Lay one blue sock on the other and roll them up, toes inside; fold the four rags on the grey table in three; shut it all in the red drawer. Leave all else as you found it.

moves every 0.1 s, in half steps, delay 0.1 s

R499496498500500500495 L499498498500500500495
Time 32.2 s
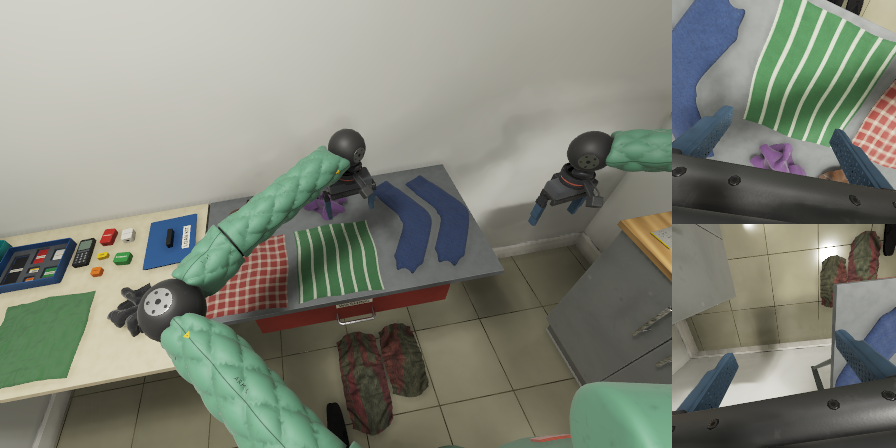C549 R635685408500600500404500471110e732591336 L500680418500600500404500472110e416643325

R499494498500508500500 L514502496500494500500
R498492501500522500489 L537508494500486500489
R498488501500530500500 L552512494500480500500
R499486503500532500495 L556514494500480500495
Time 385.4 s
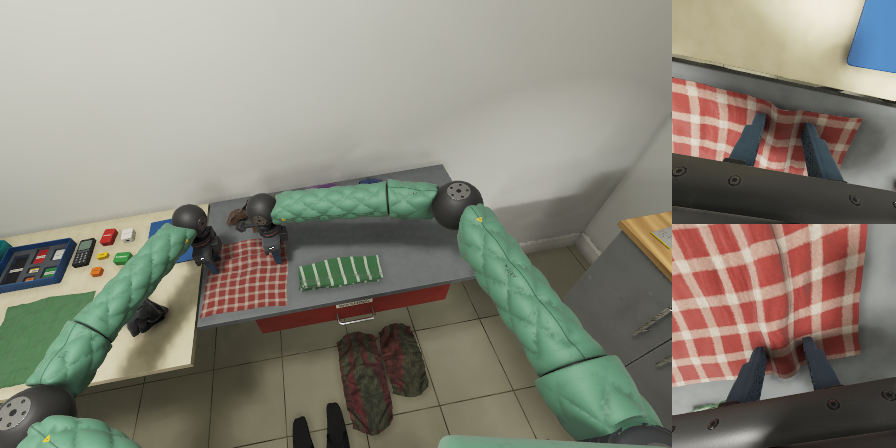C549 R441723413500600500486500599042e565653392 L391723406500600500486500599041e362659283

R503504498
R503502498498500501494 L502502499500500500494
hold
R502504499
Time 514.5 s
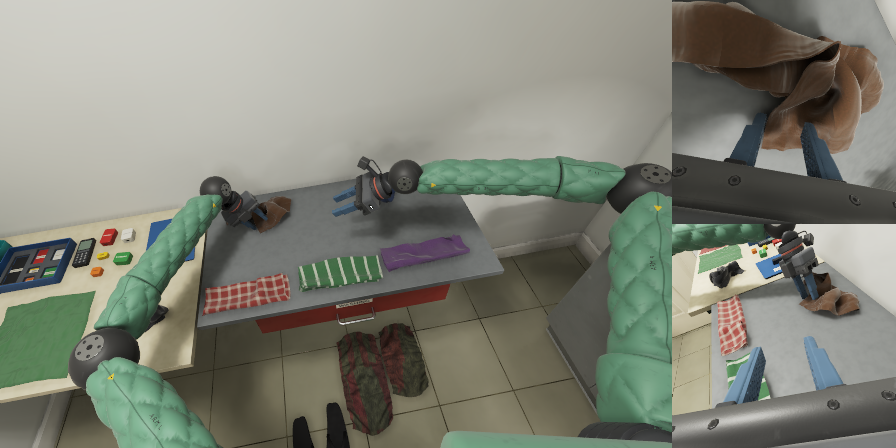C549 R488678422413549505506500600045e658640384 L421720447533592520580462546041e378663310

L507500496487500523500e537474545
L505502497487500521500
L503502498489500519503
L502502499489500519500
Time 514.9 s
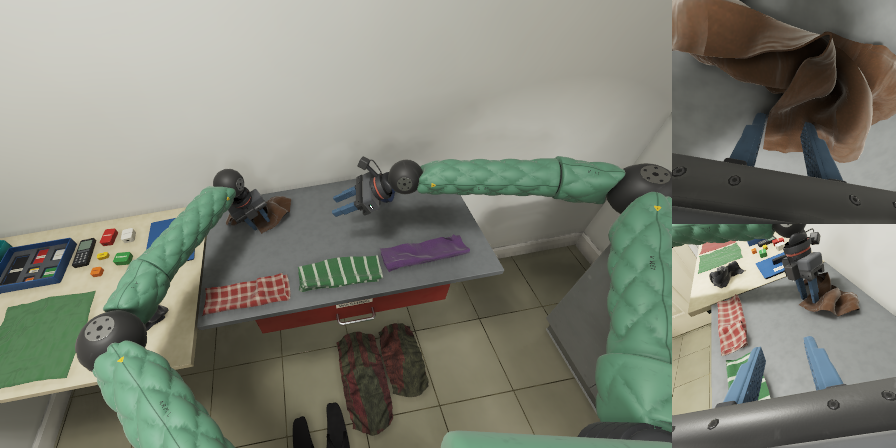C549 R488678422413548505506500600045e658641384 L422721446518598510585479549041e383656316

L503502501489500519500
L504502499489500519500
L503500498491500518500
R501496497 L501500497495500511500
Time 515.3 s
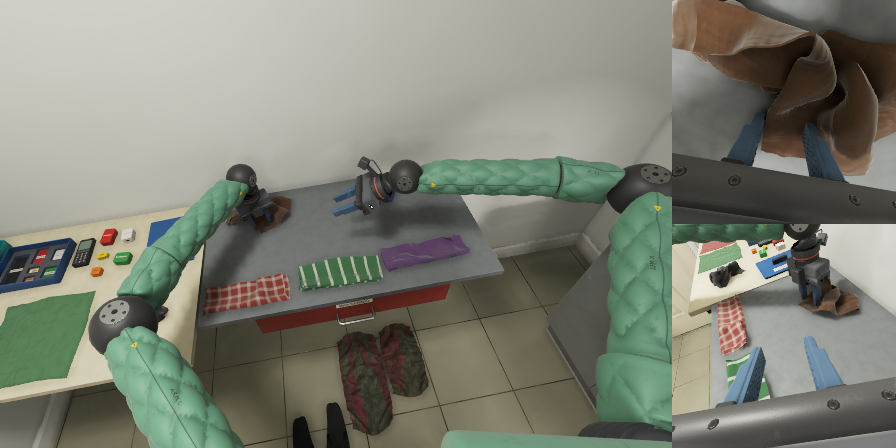C549 R489678422413548505506500600045e658641384 L423722447503600502586496550044e389653322

hold
hold
hold
hold
hold
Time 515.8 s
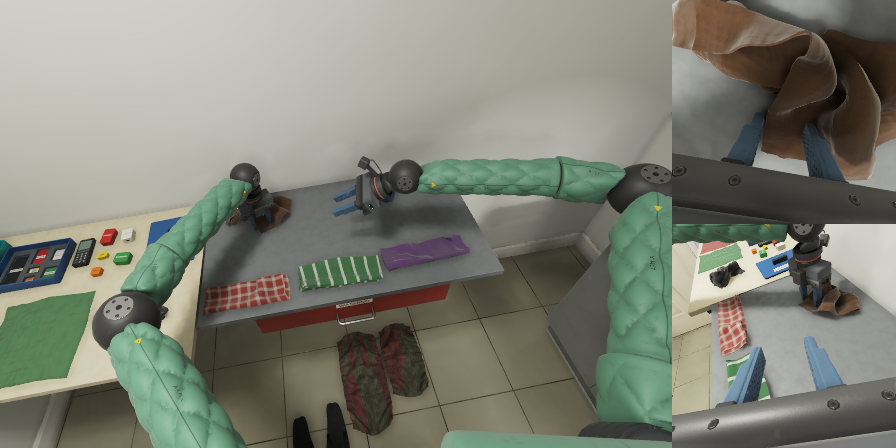C549 R489678422413548505506500600045e658640384 L423723447500600501586499550044e390651323

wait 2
L501498497
L501500497
L499502498
L499504498
L501504497498500501494
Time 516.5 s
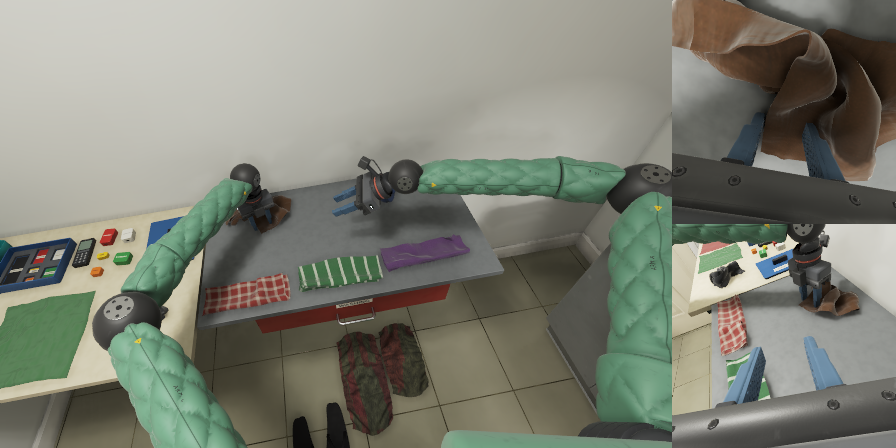C549 R489678422413548505506500600045e658640384 L423723447500600501586499550044e390652323

hold
hold
L498504497500500500500
L498502497500500500494
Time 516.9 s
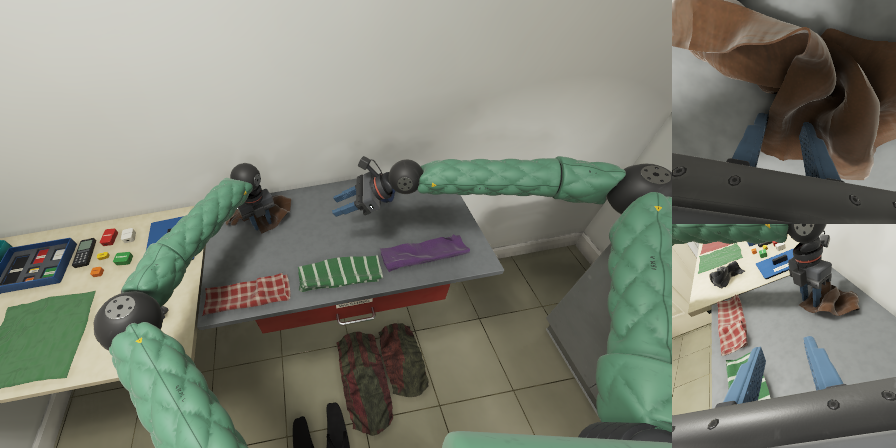C549 R489678422413548505506500600045e658641384 L423723447500600500586500550038e390652324

hold
hold
hold
L499502498498500501495
hold
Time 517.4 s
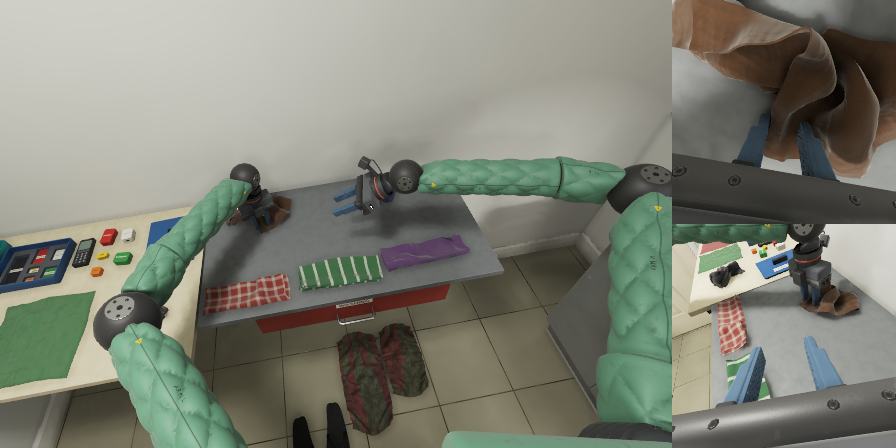C549 R489678422413548505506500600045e658641384 L423723447501600500586499550032e390652324

L499502496
L499504496501500502500
L498502497501500502494
hold
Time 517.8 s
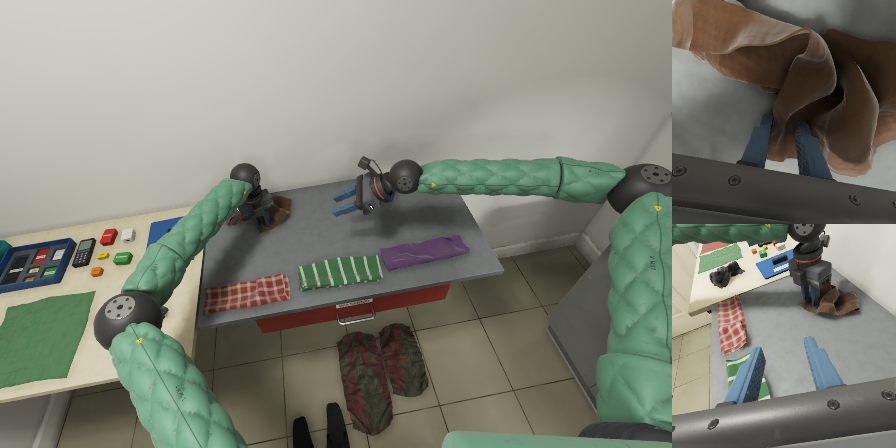C549 R489678422413548505506500600045e658641384 L423723447501600501586499550027e390652324

hold
hold
L501502497500500500494
hold
hold
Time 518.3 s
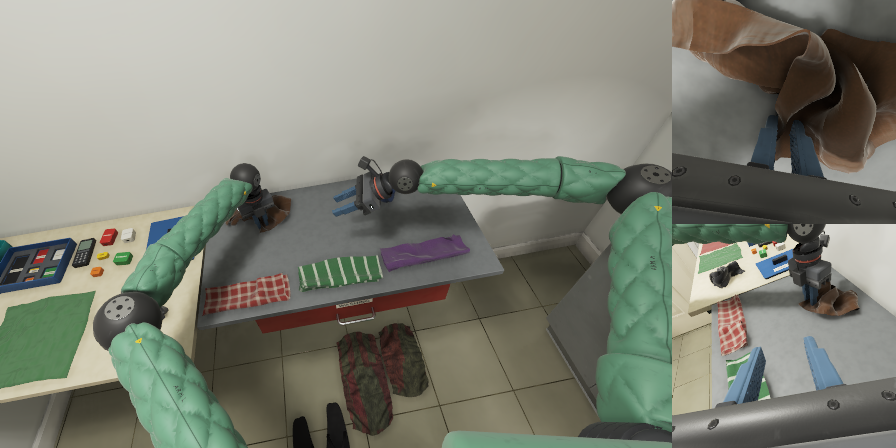C549 R489678422413548505506500600045e658641384 L423723447501600501586499550015e390652324

hold
L498504497498500501495
hold
L499502496
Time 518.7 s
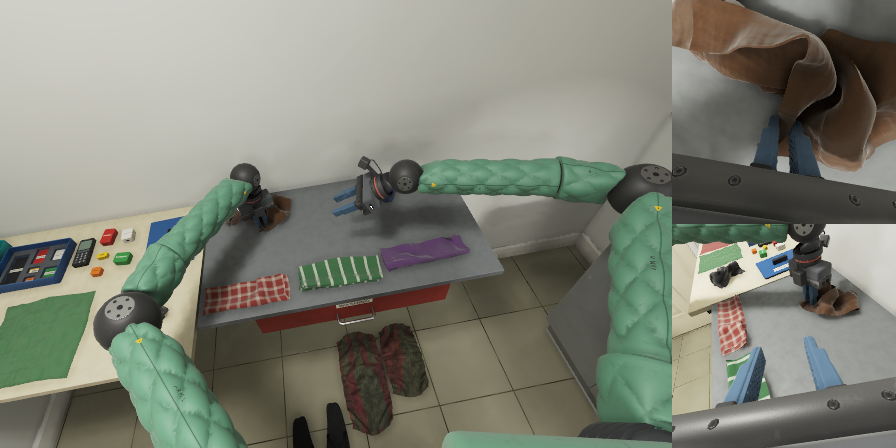C549 R489678422413548505506500600045e658641384 L423723447501600500586499550012e390652324

hold
L498502497500500500495
hold
hold
hold
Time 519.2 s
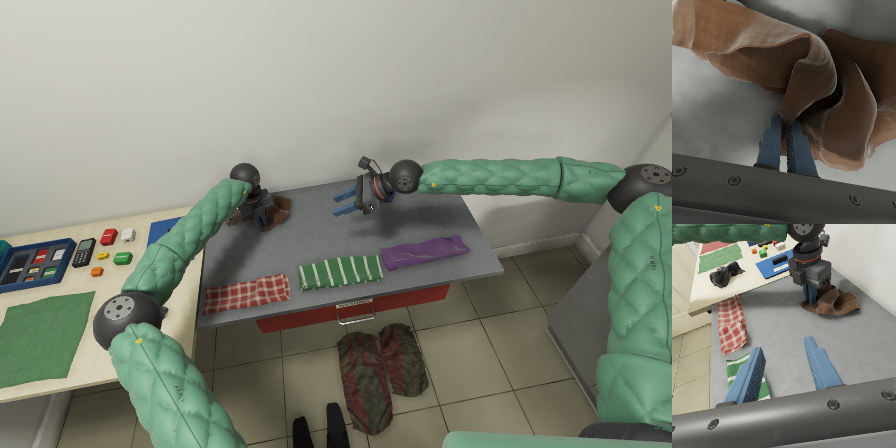C549 R489678422413548505506500600045e658641384 L423723446501600500586499550008e390652324

hold
hold
hold
L501502497
hold
hold
hold
hold
hold
hold
hold
hold
hold
hold
L499502498
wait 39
R503496498 L499490496
R509496499 L499478496
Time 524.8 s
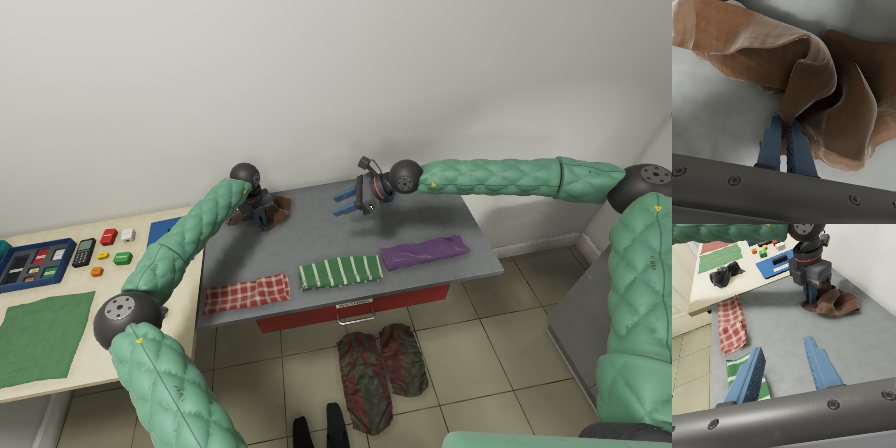C549 R489678422413548505506500600045e658641384 L423723447501600500586499550008e390652324

R512496499 L502470496
R511494498 L502466496500500500495
R512494497 L502466496
R513494498 L502466496501502502500
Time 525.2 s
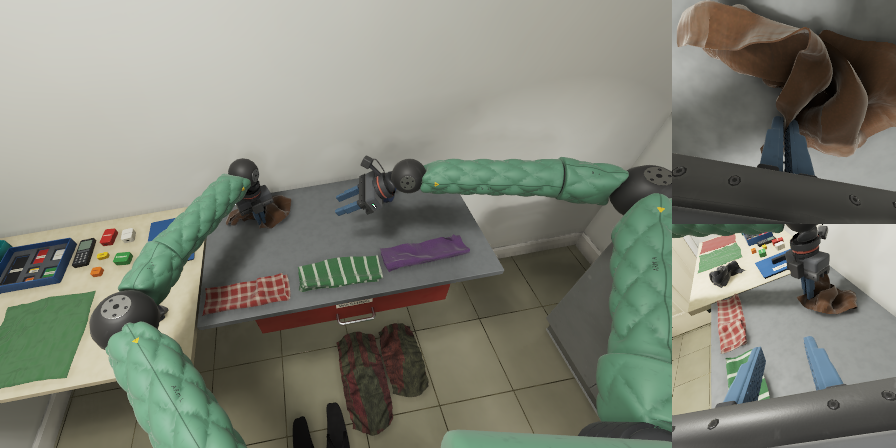C549 R491678423413548505506500600045e660641383 L423718446501600500586500550004e390649323

R521494503499498503500 L507456496501506502500
R532492508500498507500 L510446493500510500500
R539492508500498507500 L513440491502512499500
R539490508500496507500 L515440490503512501500
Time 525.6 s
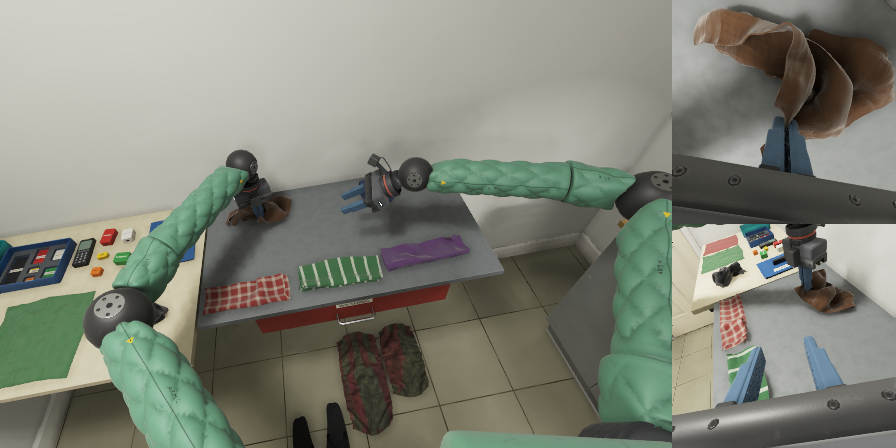C549 R495677424412546504505500600045e664645382 L424709445500600500588500547002e390645322

R536490507500496507500 L515440490500512500500
R536492507500496507500 L513442491500512500500
R534492508500496507500 L513442491502514499500
R534492508500498507500 L513442491502514499500
